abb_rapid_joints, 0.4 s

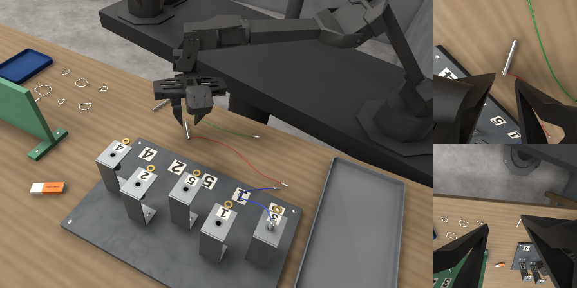R joints 51 4 86 -2 83 20, 322 -162 1055, 11 7 -99, -52 85 0, 46. L joints 48 46 48 -7 84 99, 455 66 901, 12 6 -99, -76 65 -5, 28. Camera 833 384 1408, -55 -34 -76, -59 80 6
T_ROB_R: MoveAbsJ [50.7,3.5,86.2,-2.4,82.8,19.6], vmax, fine, tool0;
T_ROB_R: g_MoveTo 45.9;
T_ROB_L: MoveAbsJ [48.2,46.3,47.8,-7.3,83.8,98.5], vmax, fine, tool0;
T_ROB_L: g_MoveTo 27.9;

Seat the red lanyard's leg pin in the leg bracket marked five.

T_ROB_R: MoveAbsJ [48.3,1.3,88.6,-2.6,81.5,12.7], vmax, fine, tool0;
T_ROB_L: MoveAbsJ [40.2,49.2,43.2,13.8,88.5,88.9], vmax, fine, tool0;
T_ROB_L: g_MoveTo 34.9;
